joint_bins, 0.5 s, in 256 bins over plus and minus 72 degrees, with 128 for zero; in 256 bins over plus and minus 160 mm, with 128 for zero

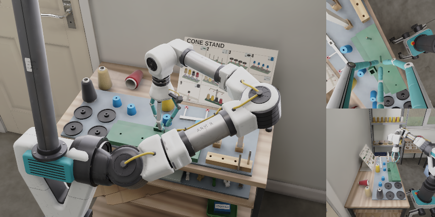R joints 133 58 -110 120 -73 88 119, 440 -195 132, 0 0 -100, -50 86 0, 15, tips 0 -14 200, 12 7 200, -12 7 200. Torso joints 195. Base. Camera -488 -485 1103, 70 22 -68, 26 -96 -4

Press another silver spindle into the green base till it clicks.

127 130 128 130 126 126 129 0 128 134 128 123 125 128 134 125 128 128 128 128 128
